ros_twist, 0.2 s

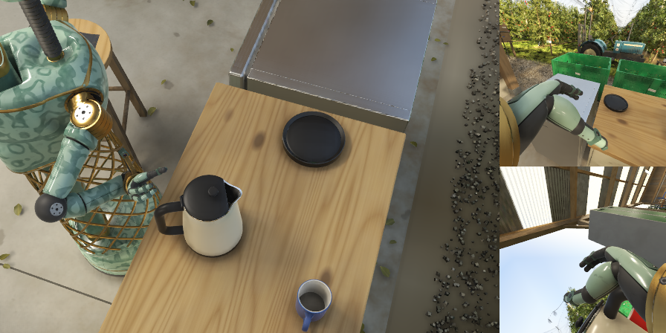R 155 -414 240, 71 -33 63, -65 -66 38, 54, tips 13 6 105, 18 72 106, 3 73 105. L 389 42 351, -4 -74 -67, -100 7 -1, 81, tips 13 10 103, 18 -89 104, 3 -89 105. Camera 103 -1013 1300, 21 44 -87, 90 -44 0

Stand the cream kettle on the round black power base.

right_twist: {linear: {x: -0.167, y: -0.064, z: -0.172}, angular: {x: 0.97, y: 0.15, z: 0.44}}
right_gripper: {position: 0.053}
right_thumb: {thumb_x: 0.000, thumb_y: 0.000, thumb_z: 0.000}
right_index: {index_x: 0.000, index_y: 0.000, index_z: 0.000}
right_middle: {middle_x: 0.000, middle_y: 0.000, middle_z: 0.000}
left_twist: {linear: {x: 0.001, y: 0.001, z: -0.001}, angular: {x: 0.00, y: 0.00, z: 0.00}}
left_gripper: {position: 0.081}
left_thumb: {thumb_x: 0.000, thumb_y: 0.000, thumb_z: 0.000}
left_index: {index_x: 0.000, index_y: 0.000, index_z: 0.000}
left_middle: {middle_x: 0.000, middle_y: 0.000, middle_z: 0.000}
